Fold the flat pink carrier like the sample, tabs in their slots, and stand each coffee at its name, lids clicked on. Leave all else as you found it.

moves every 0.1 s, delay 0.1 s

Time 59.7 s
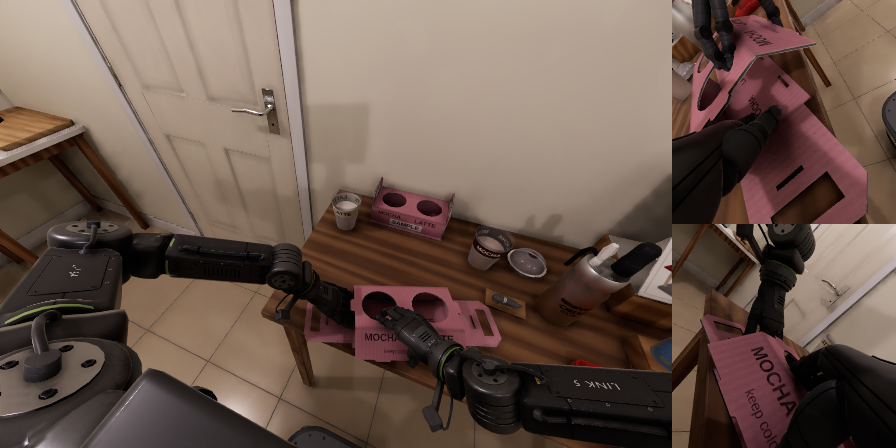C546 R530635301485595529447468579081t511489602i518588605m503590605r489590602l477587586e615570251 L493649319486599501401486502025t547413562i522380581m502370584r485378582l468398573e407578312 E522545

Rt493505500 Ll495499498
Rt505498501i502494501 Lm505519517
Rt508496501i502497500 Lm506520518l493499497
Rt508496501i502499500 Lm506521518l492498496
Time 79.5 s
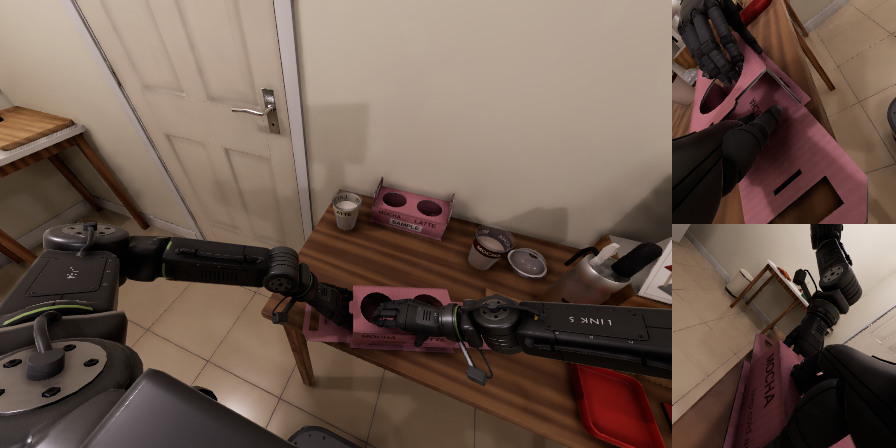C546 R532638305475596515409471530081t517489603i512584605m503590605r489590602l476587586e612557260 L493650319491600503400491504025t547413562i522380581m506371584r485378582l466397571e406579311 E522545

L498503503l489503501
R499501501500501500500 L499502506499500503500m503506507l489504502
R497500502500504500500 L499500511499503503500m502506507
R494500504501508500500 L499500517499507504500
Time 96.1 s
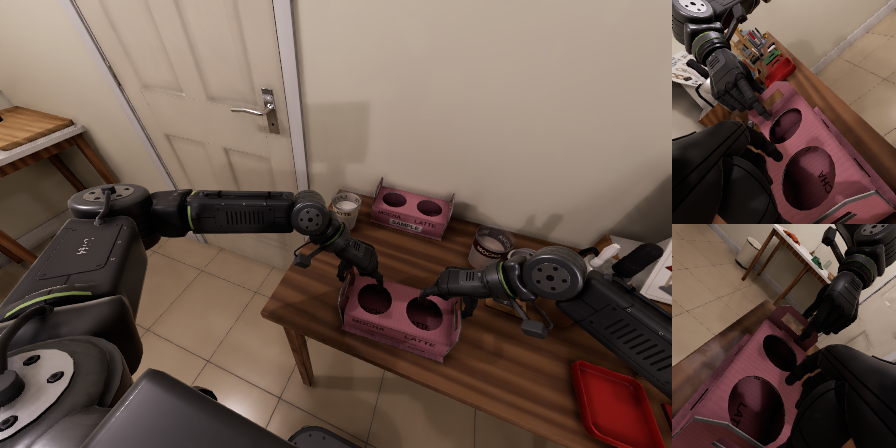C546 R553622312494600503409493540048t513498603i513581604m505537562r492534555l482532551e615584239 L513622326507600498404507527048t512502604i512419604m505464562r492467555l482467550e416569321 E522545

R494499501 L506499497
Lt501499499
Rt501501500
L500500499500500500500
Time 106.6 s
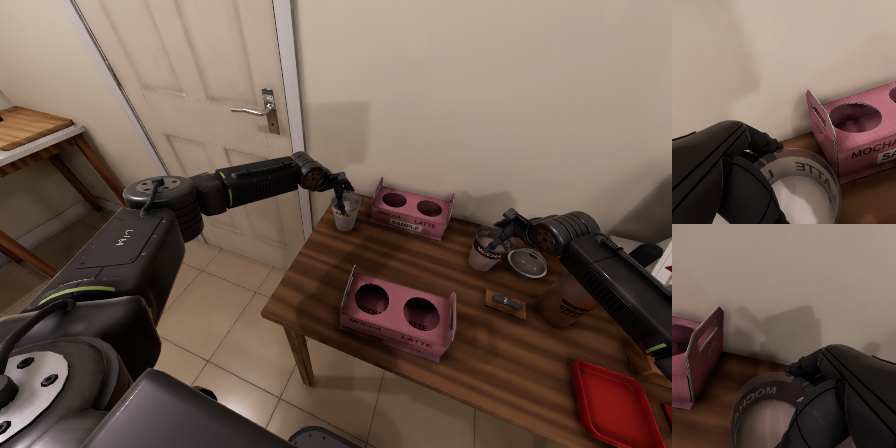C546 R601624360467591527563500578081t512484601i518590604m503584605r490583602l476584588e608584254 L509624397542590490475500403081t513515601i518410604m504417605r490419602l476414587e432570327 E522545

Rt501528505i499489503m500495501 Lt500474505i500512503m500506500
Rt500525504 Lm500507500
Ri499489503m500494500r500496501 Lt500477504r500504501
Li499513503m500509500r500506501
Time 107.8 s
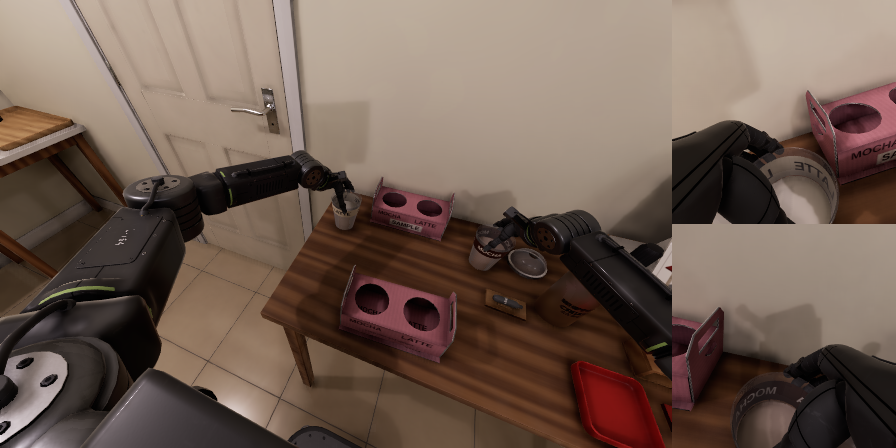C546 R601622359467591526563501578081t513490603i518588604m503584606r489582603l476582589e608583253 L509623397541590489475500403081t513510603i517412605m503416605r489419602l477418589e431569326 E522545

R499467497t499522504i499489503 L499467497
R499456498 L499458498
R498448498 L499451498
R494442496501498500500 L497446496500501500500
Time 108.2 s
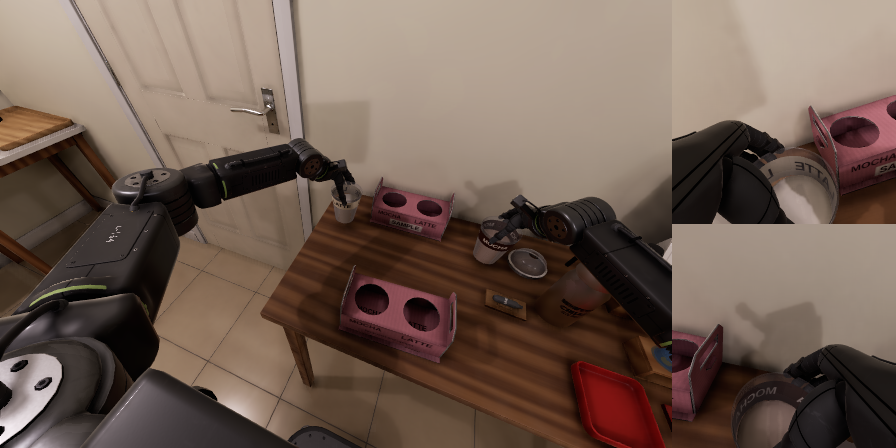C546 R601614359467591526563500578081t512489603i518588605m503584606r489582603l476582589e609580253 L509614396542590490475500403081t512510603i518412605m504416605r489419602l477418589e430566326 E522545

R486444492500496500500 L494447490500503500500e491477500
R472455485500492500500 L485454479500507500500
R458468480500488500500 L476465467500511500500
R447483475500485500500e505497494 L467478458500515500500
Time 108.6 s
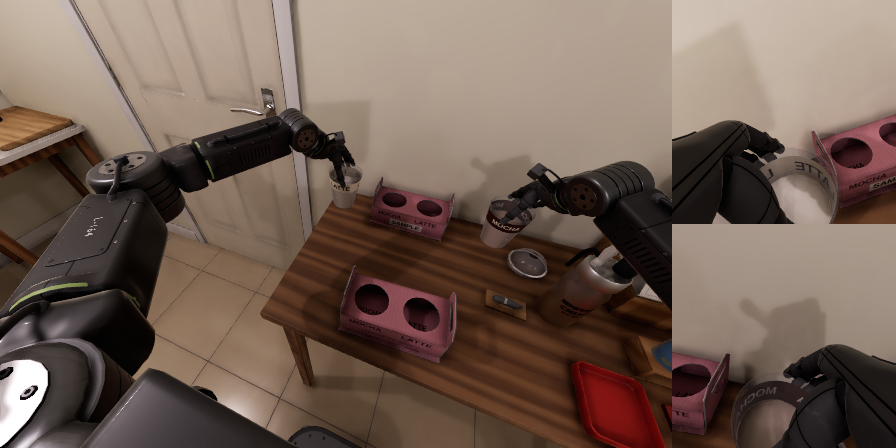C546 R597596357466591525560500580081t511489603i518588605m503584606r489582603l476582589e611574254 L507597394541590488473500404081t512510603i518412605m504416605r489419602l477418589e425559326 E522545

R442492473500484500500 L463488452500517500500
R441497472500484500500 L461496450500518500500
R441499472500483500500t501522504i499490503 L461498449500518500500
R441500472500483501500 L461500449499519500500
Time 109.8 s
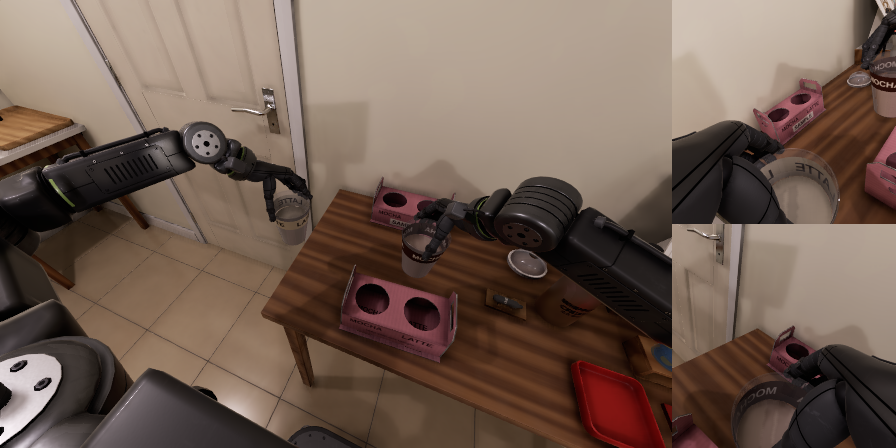C546 R536592331458591503507500600081t512489603i518588605m503584606r489582603l476582589e608574259 L476592354531590470430500428081t512510603i518412605m503417605r490419603l477418589e391556300 E522545

R447509475500485500500
R461522480500489500500
R477533487500493500500
R491529493
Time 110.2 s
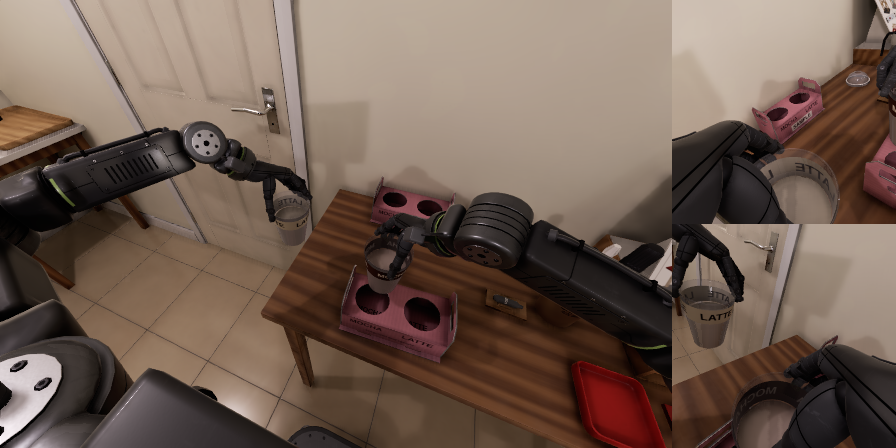C546 R520596323458591497492500600081t512489603i518588605m503584606r489582603l476582589e603579263 L476592354531590470430500428081t512510603i518412605m503417605r490419603l477418589e391556300 E522545

hold
R500504498
hold
hold
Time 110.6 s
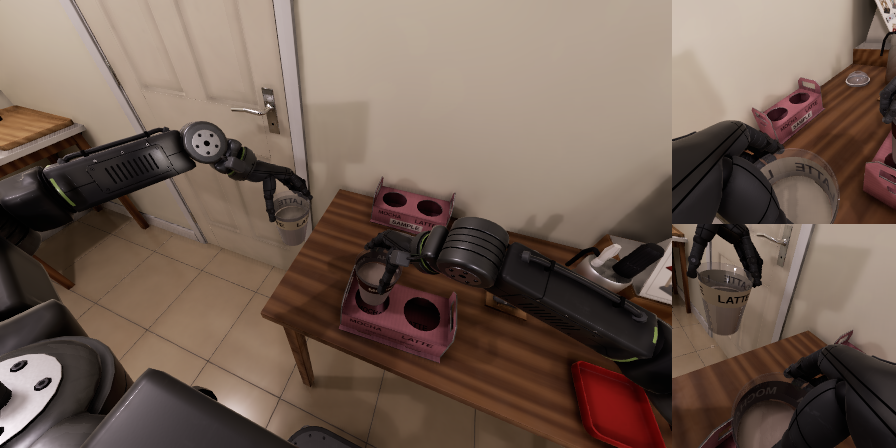C546 R519602322458591496490500599081t512489603i518588605m503584606r489582603l476582589e603581262 L476592354531590470430500428081t512510603i518412605m503417605r490419603l477418589e391556300 E522545

hold
Rt502521504i499490503m501494501
hold
L501498498
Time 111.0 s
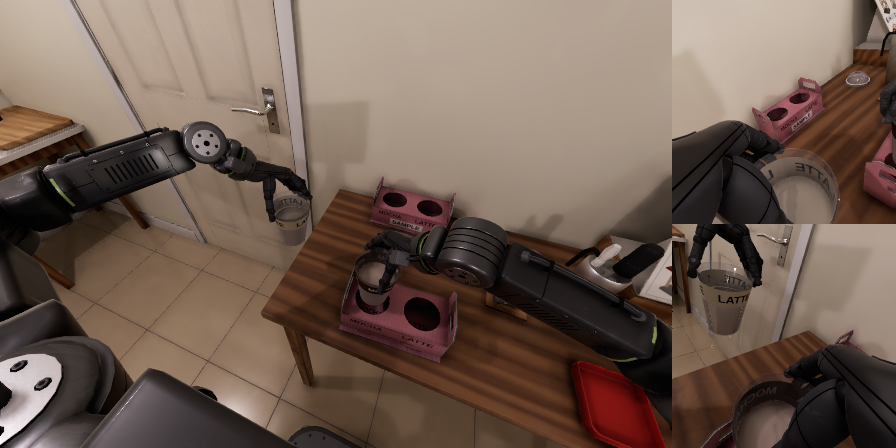C546 R518602322458591496490500599081t512489603i517588605m503584606r489582603l476582589e603581262 L476592354531590470430500428081t512510603i518412605m503417605r490419603l477418589e391556300 E522545

R501498498
L501498498
Rt499521504m501494500
R501499498 Li499511503m501508501
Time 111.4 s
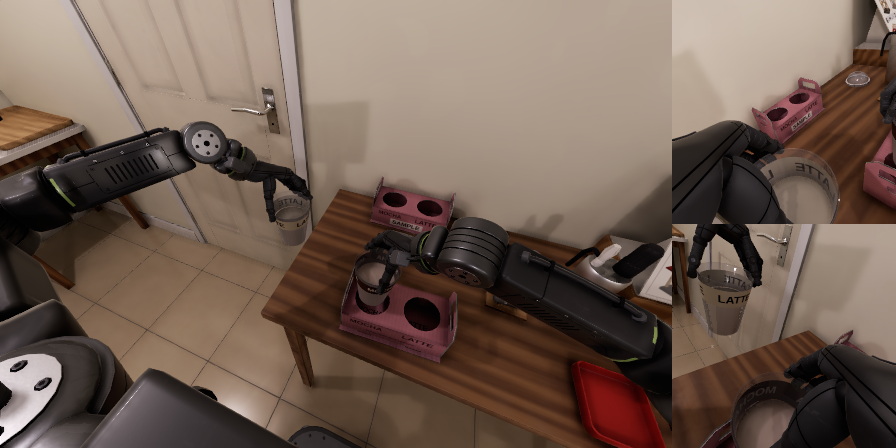C546 R519602322458591496490500599081t513489603i517588605m503584606r489582603l476582589e603581262 L476592354531590470430500428081t512510603i518412605m503417605r490419603l477418589e391556300 E522545

hold
hold
R501510498
R501522498
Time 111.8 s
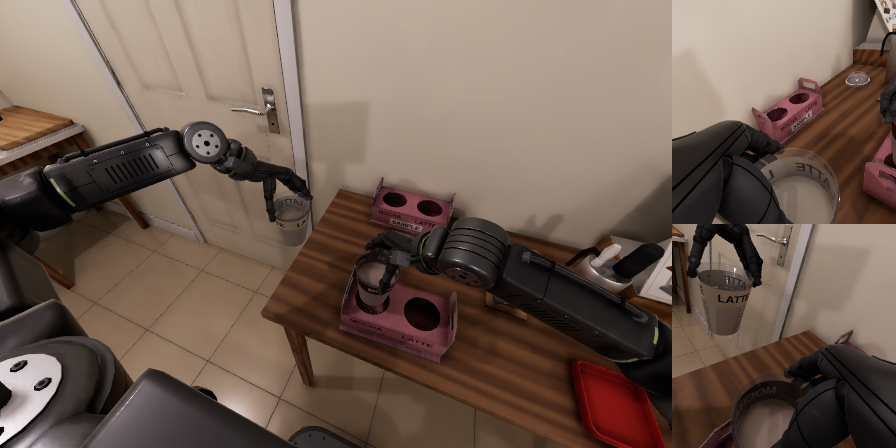C546 R519602322458591496490500599081t512489603i517588605m503584606r489582603l476582589e603582262 L476592354531590470430500428081t512510603i517412605m503417606r490419603l477418589e391556300 E522545

R501533499
R501536499e498516491
R501535499e498515492
R500532498e499513492
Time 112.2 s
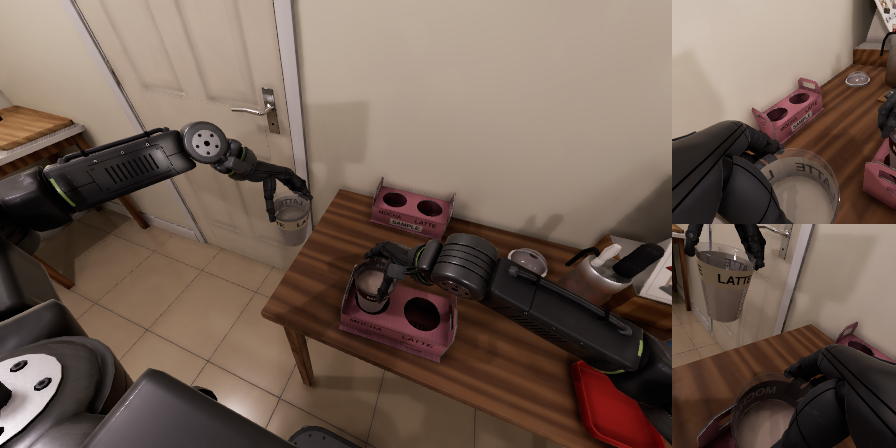C546 R519613322458591496490500599081t512489603i517588605m503584606r489582603l476582589e602587259 L476592354531590470430500428081t512510603i517412605m503417606r490419603l477418589e391556300 E522545

R501525498
R501518498
R501510498500500500500
hold
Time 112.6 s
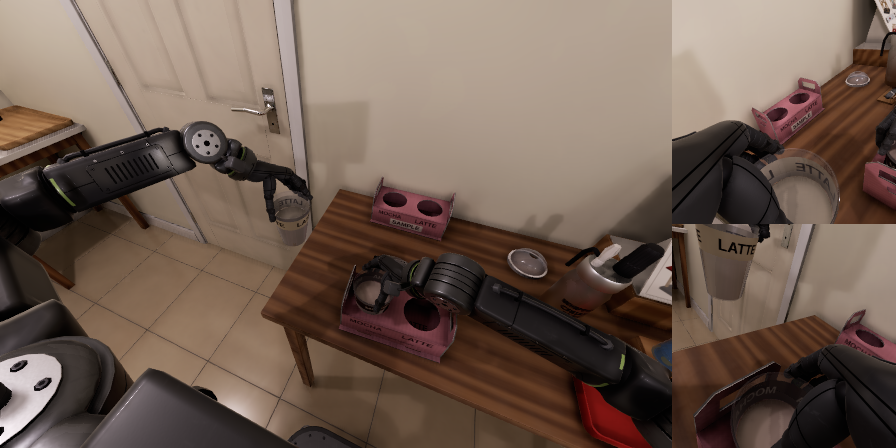C546 R519621322458591496489500599081t512489603i517588605m503584606r489582603l476582589e602590257 L476592354531590470430500428081t512510603i517412605m503417606r490419603l477418589e391556300 E522545

Lt500481504r500502500
hold
hold
R500500499t500510502i499495501m500497500r501498500
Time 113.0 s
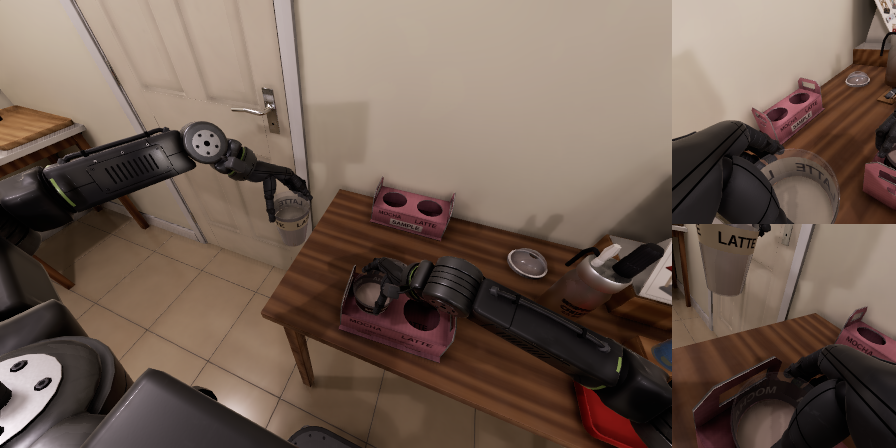C546 R519622322458591496489500599081t512489603i518588605m503584606r489582603l476582589e602590257 L476592354531590470430500428081t512512603i517413605m503417606r489420603l477418589e391556300 E522545

Rt499500500i499500500m500500501r499500500
Rt500499499i500501499m500501500r500501500l500501500
Rt500498499i500502499m500502500r500502500l500502499
Rt500498499i500501499m500502500r500502500l500502499
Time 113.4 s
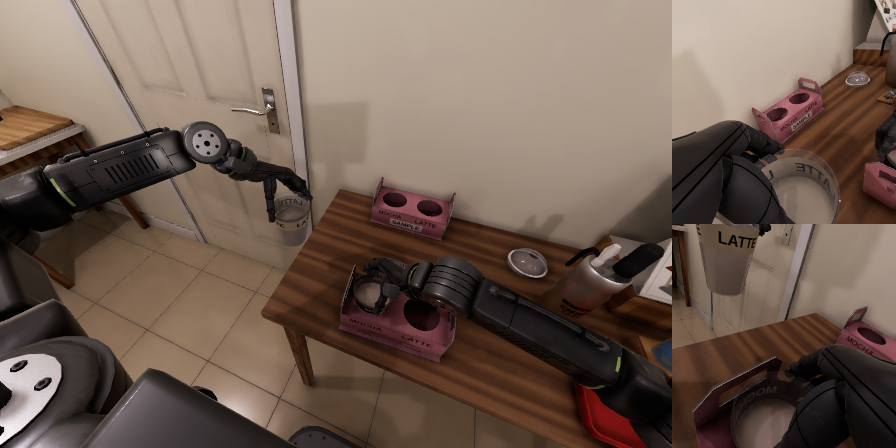C546 R519623322458591496490500599081t513487602i517590604m503586606r489583603l476583589e602590257 L476592354531590470430500428081t512512603i517413605m503417606r489420603l477418589e391556300 E522545

Rt500498499i500505498m500503500r500503500l500503498
Rt500493495i500509494m500511494r500512496l500508495
Rt501490494i500513491m500513493r500515493l500512492
Rt498494496i500509493m500512493l500511492
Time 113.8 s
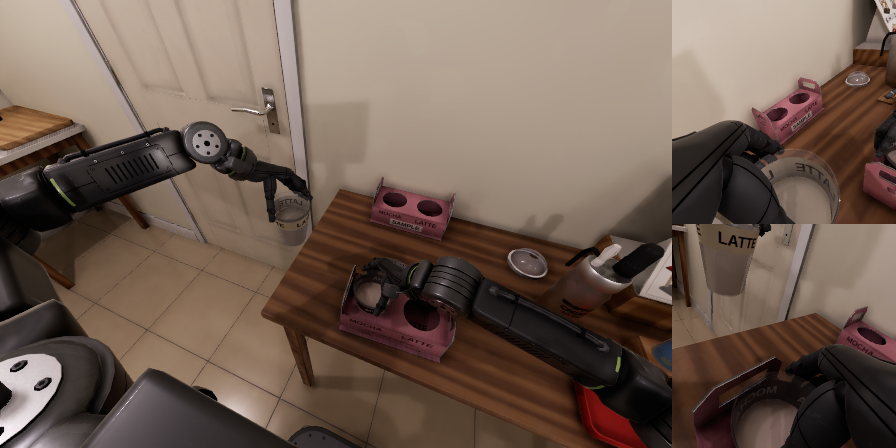C546 R519623322458591496489500599081t513482599i518595601m503592603r489591601l477586587e601590257 L476592354531590470430500428081t512512603i517413605m503417606r489420603l477418589e391556300 E522545

Rt500497498i500504497r500508495
Rl500505496
hold
hold
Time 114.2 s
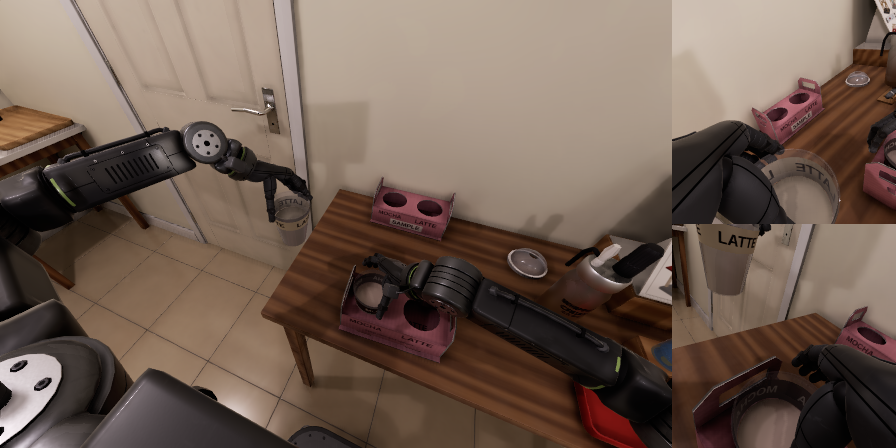C546 R519623322458591496490500599081t513477596i518601596m503602598r489601595l477597579e601590257 L476592354531590470430500428081t512512603i517413605m503417606r489420603l477418589e391556300 E522545

Rl500501499
Lt500480504i499509503m500507500
hold
hold
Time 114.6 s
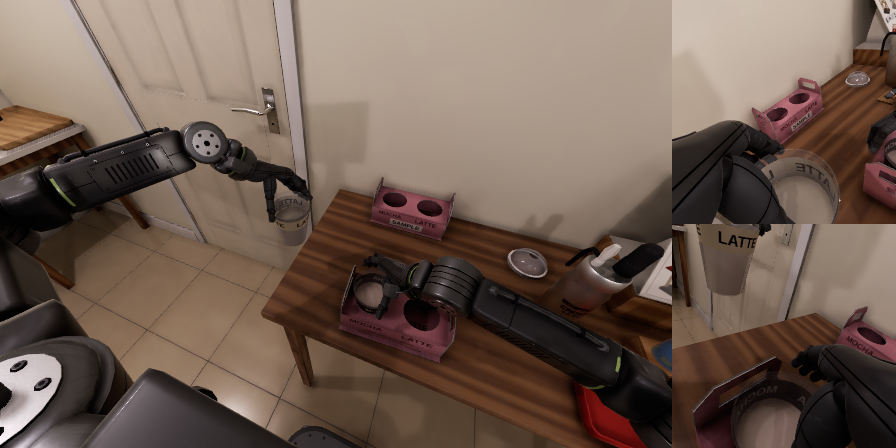C546 R519623322458591496489500599081t513477596i518601597m503602598r489602595l476598578e601590257 L476592354531590470430500428081t512512603i517412605m503417606r489420603l477418589e391556300 E522545

hold
R501492499 L510498493
R501478499 L527498484
R506466496500500501500 L543498475e512500516
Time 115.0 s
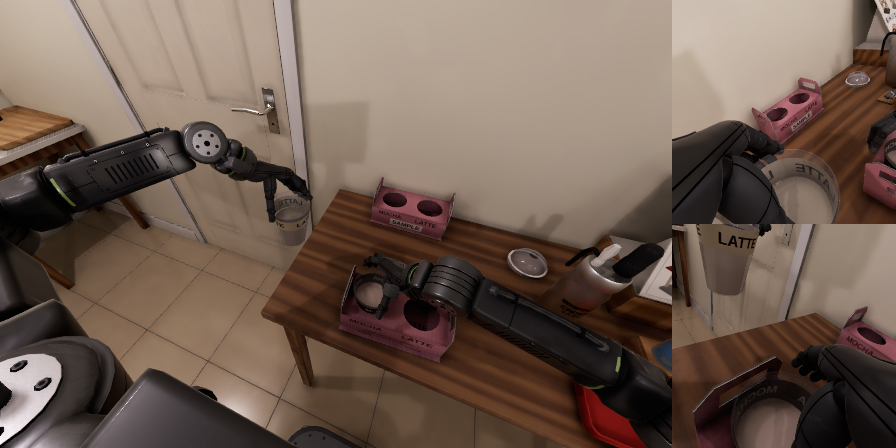C546 R519621322458591496489500599081t513477596i518601597m503602598r489602595l476598578e602589257 L477592353531590470430500428081t512512603i517412605m503417606r489419603l477418589e392556301 E522545

R515460490500500502500 L551498469
R528464481500501503500 L554498467
R542471473500501505500 L554498467
R552478467500502505500 L554499467
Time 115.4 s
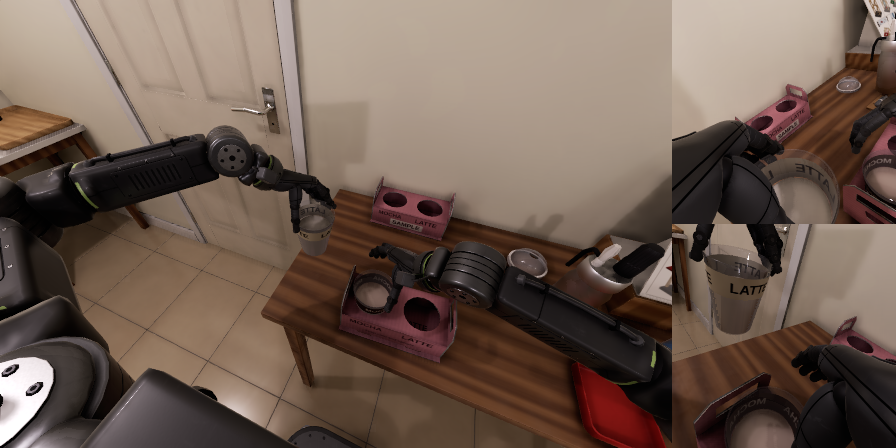C546 R524609319456590496490500600081t513477596i518601597m503602598r489602595l476598578e609584252 L494592344531590470430500428081t512512603i517412605m503417606r489419603l477418589e398556308 E522545

R557481464499502506500 L554499467
R559483463499502506500e537472432 L554499467e537502529
R559483463499501506500 L554498468
R559483464499502506500 L553498468
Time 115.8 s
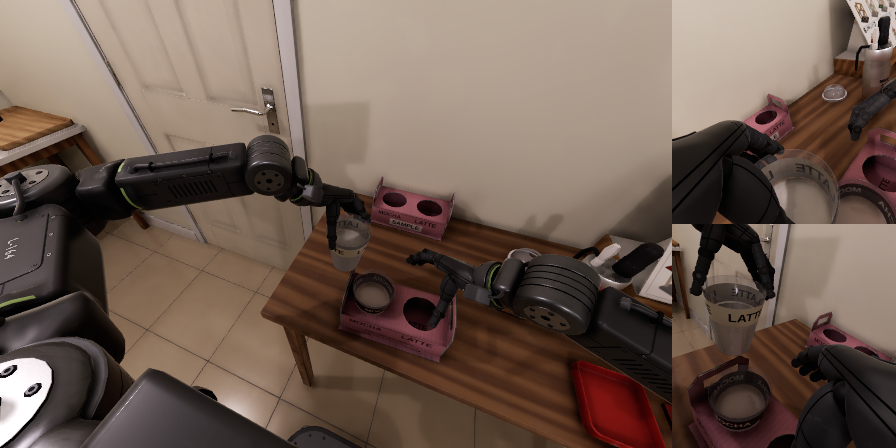C546 R542603308450587497493499600081t513477596i518601597m503602598r489602595l476598578e621575230 L511592334531590470430500428081t512512603i517412605m503417606r489419603l477418589e409557318 E522545

R559483463499502506500 L553498468
R558483463499502506500 L553498468
R559483463500502506500 L553498468
R559483464500502506500 L552501469e558502519
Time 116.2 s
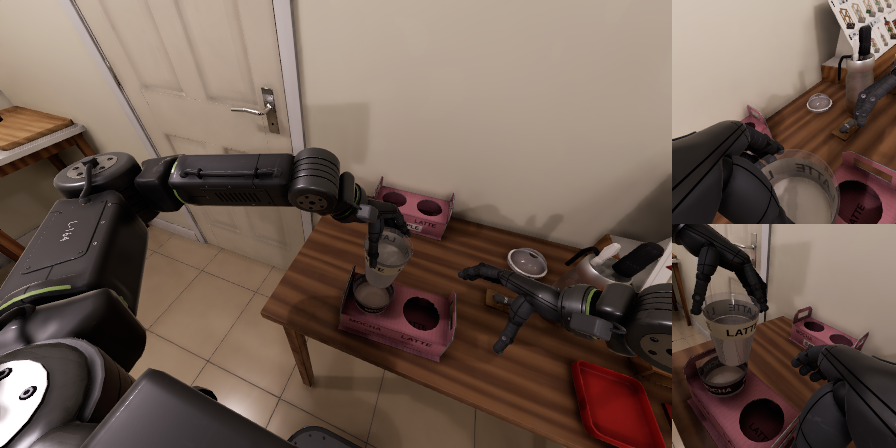C546 R561597296444583497495500600081t513477596i518601597m503602598r489602595l476598578e625563205 L529592323530590470430500428081t512512603i517412605m503417606r489419603l477418589e426559327 E522545

R559482465500502506500 L549506470
R558482464499502506500 L540517475
R558483464499502506500 L526530483
R548485470500501505500 L512532491
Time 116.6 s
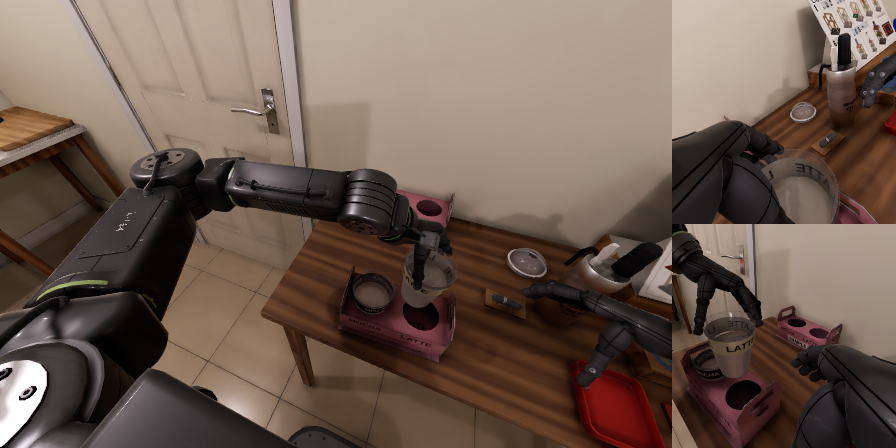C546 R581592284439579498497500600081t513477596i518601597m503602598r489602595l476598578e620550186 L545595314531590470430500428081t512512603i517412605m503417606r489419603l477418589e443562331 E522545

R529490481500501504500 L502522497
R512495492 L499509499
L498502500
hold
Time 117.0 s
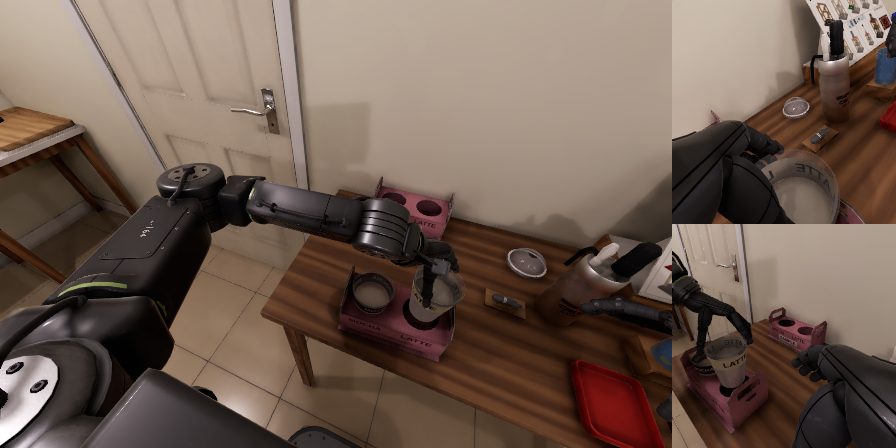C546 R591589278435576499498500600081t513477596i518601597m503602598r489602595l476598578e618546181 L547603313531590470430500428081t512512603i517412605m503417606r489419603l477418589e444566330 E522545

hold
hold
hold
L497498500
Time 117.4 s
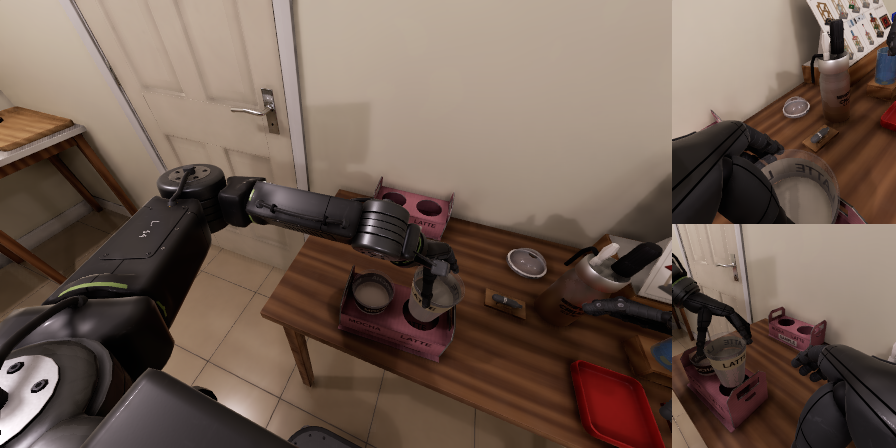C546 R591589278435576499498500600081t513477596i518601597m503602598r489602595l476598578e618546181 L547603313531590470430500428081t512512603i517412605m503417606r489419603l477418589e444566330 E522545

R497500500 L497498501
hold
hold
L498499499
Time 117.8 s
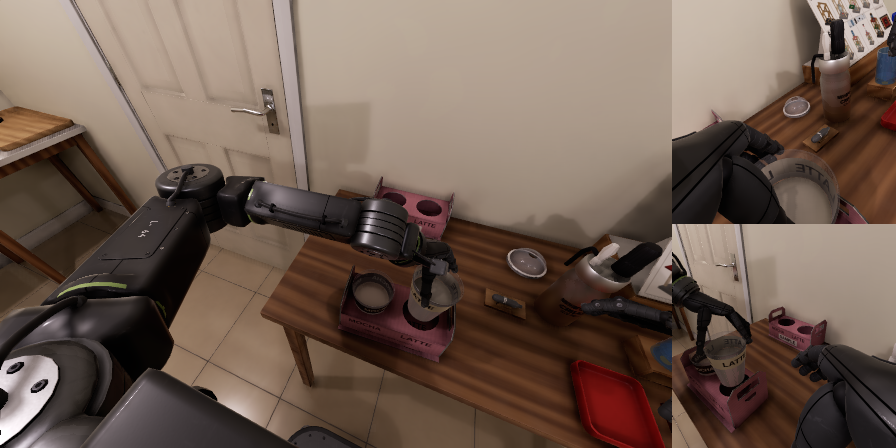C546 R590589278435576499498500600081t513477596i518601597m503602598r489602595l476598578e618547181 L547603313531590470430500428081t512512603i517412605m503417606r489419603l477418589e443566330 E522545

R498499499 L498499499
hold
hold
L498507499
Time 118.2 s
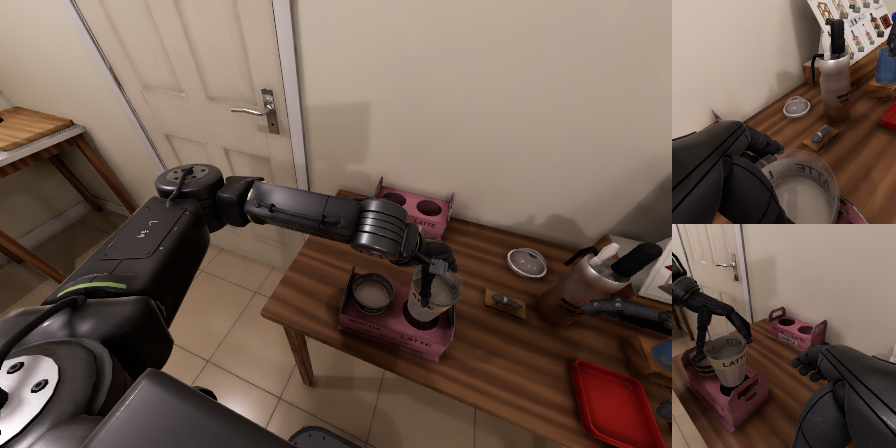C546 R590589278435576499498500600081t513477596i518601597m503602598r489602595l476598578e618547181 L547603313531590470430500428081t512512603i517412605m503417606r489419603l477418589e443566330 E522545

L499519499t501481504r501503500
L499530500
L499535500e500518496
L498535500
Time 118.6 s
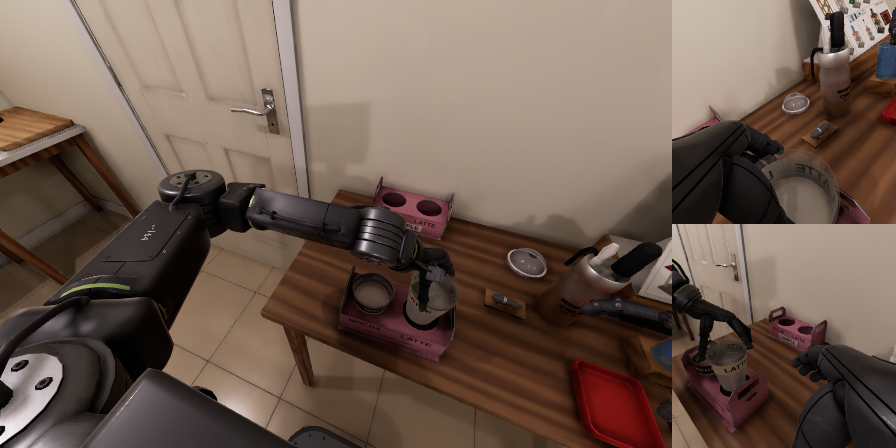C546 R590589278435576499498500600081t513477596i518601597m503602598r489602595l476598578e618547181 L547609313531590470430500428081t512512603i517413605m503417606r489420603l477418589e443571329 E522545

L498533499
L498527499
L499521499
L499512500
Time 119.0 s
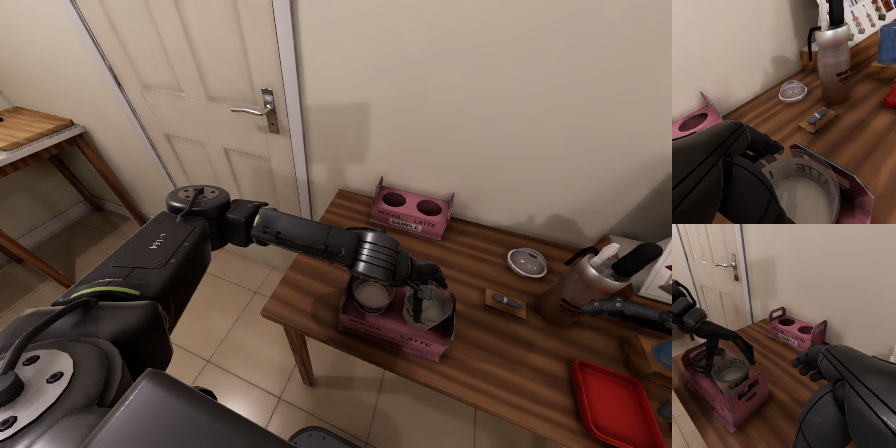C546 R590589278435576499498500600081t513477596i518601597m503602598r489602595l476598578e618547181 L547620313531590470430500428081t512512603i517413605m503417606r489420603l477418589e443577327 E522545

hold
L498501499
Li500509502m501506500r500501500
hold
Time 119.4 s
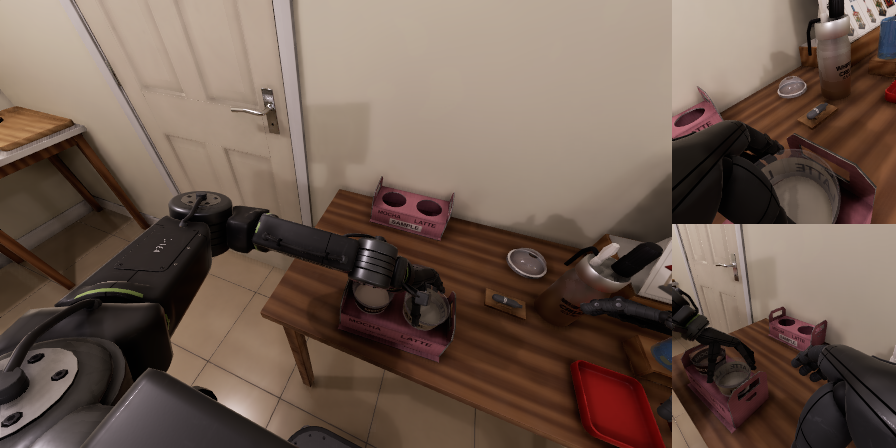C546 R590589278435576499498500600081t513477596i518601597m503602598r489602595l476598578e618547182 L547622313531590470430500428081t513512603i517412605m503417606r490420602l477418589e443578327 E522545

hold
L499499500
hold
hold
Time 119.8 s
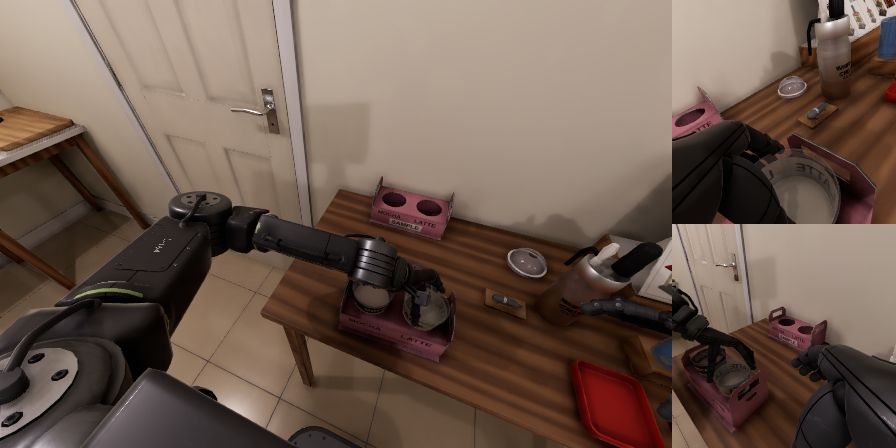C546 R590589278435576499498500600081t513477596i518601597m503602598r489602595l476598578e618547182 L547622313531590470430500428081t513512603i518412605m504417606r489420602l477418589e443577327 E522545

hold
hold
hold
hold
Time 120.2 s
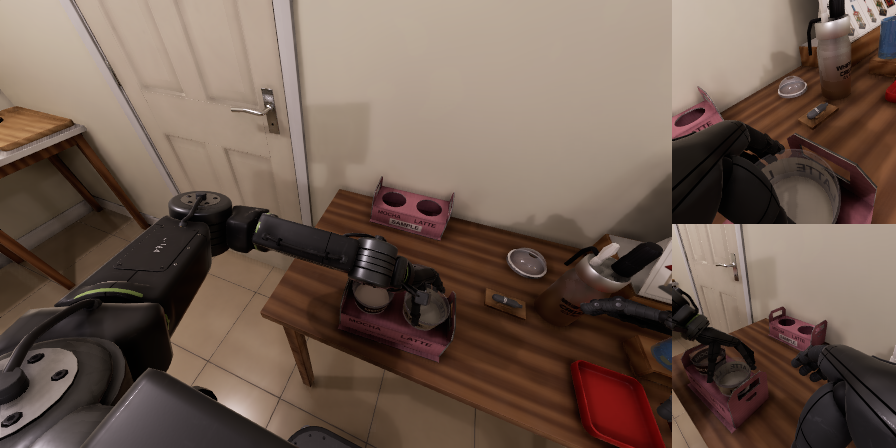C546 R590589278435576499498500600081t513477596i518601597m503602598r489602595l476598578e618547182 L547622313531590470430500428081t513512603i518412605m504417606r489420602l477418589e443577327 E522545

hold
Lt499484503i499507502m500505500
Lt500493502i500503501m500502500r500501500
Lt500501500i500499500m500499500r500499500
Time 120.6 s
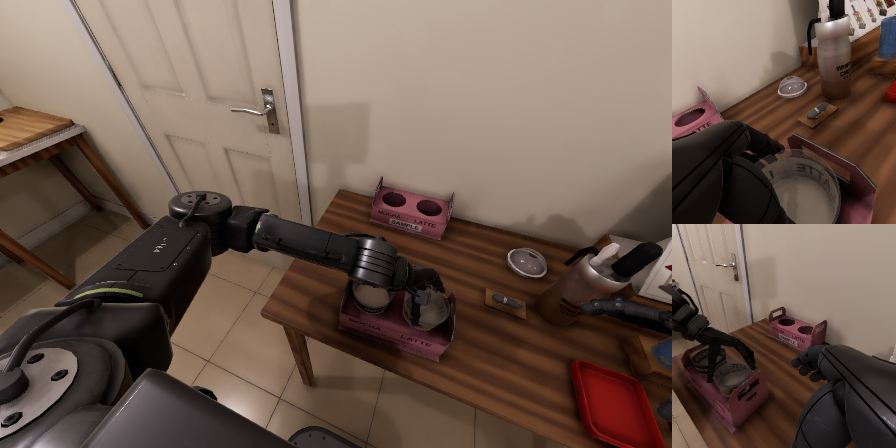C546 R590589278435576499498500600081t513477596i518601597m503602598r489602595l476598578e618547182 L547622313531590470430500428081t512512603i518413605m504417606r489420602l477418589e443577327 E522545

Li500498499l500499500
Lt500501499i500498499m500498500r500498500
Lt500502499i500497499m500498500r500497500l500497499
Lt501504497i500494497m500495499r500495500l500496498
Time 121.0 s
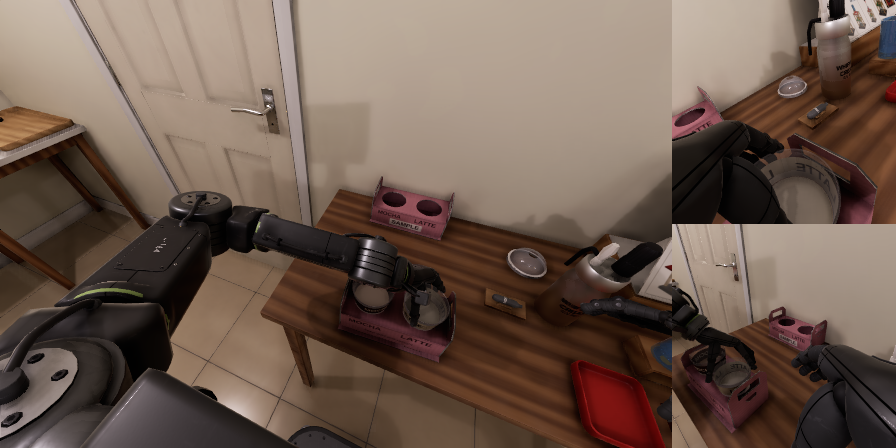C546 R590589278435576499498500600081t513477596i518601597m503602598r489602595l476598578e618547181 L547622313531590470430500428081t512515601i518411604m504415606r489418602l477417589e443577327 E522545

Lt501508494i500488493m500488494r500484495l500491495
Lt499508495i500488492l500488491
Lt499504497i500490494m500489494l500490492
Lt500502499i500494495m500493496r500493496
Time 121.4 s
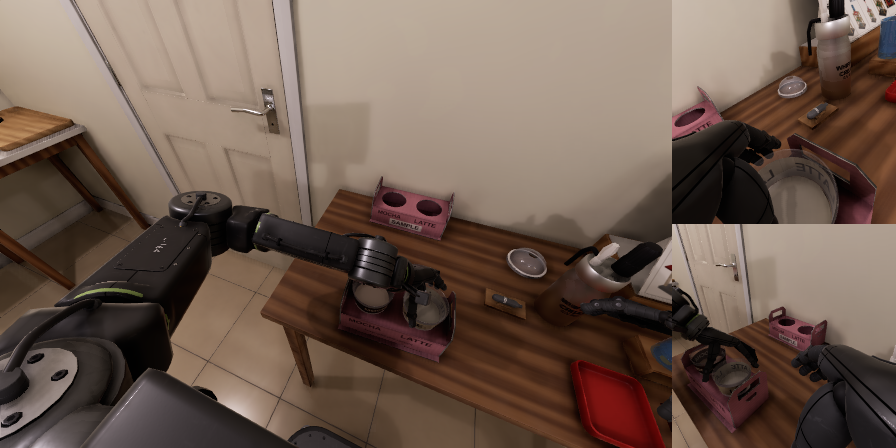C546 R590589278435576499498500600081t513477596i518601597m503602598r489602595l476598578e618547182 L547622313531590470430500428081t513521597i518402600m503405602r489405599l477410584e443577327 E522545

Li500499499
hold
hold
Li500501500
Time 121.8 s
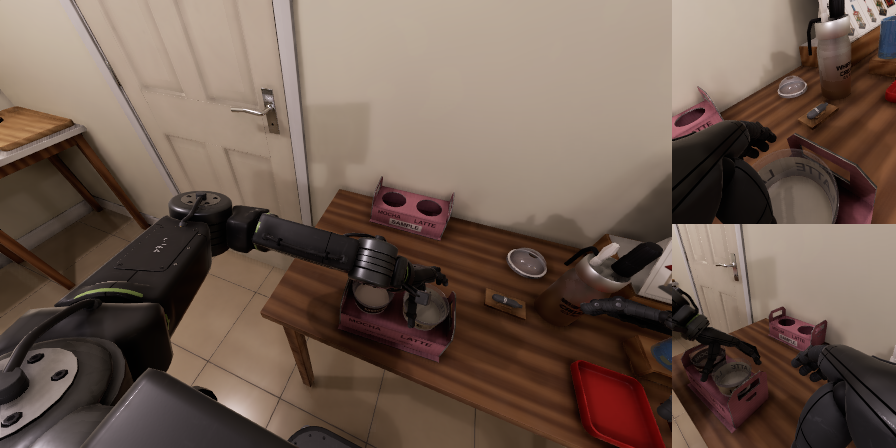C546 R590589278435576499498500600081t513477596i518601597m503602598r489602595l476598578e618547182 L547622313531590470430500428081t513523596i518398597m503399598r489398595l477406581e443577327 E522545

hold
hold
hold
Ll499497498
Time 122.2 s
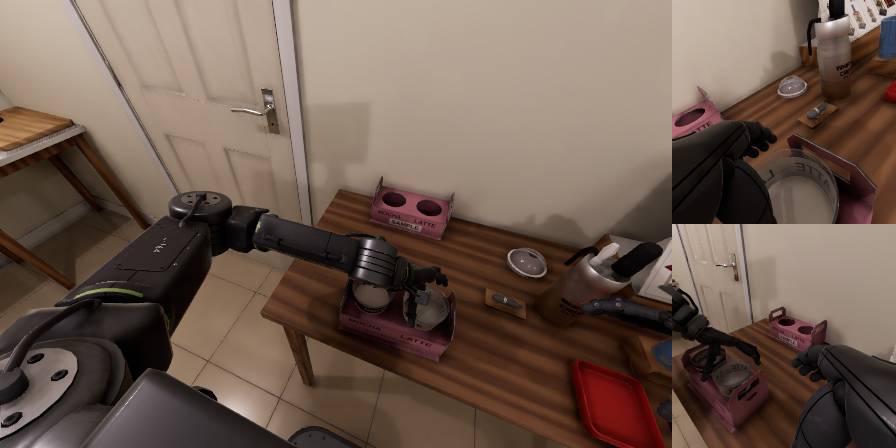C546 R590589278435576499498500600081t513477596i518601597m503602598r489602595l476598578e618547182 L547622313531590470430500428081t513523596i518399597m503398598r489398595l477405581e443577327 E522545

L499489499
L498476499l499497497
L489466503l500498498
L477464508
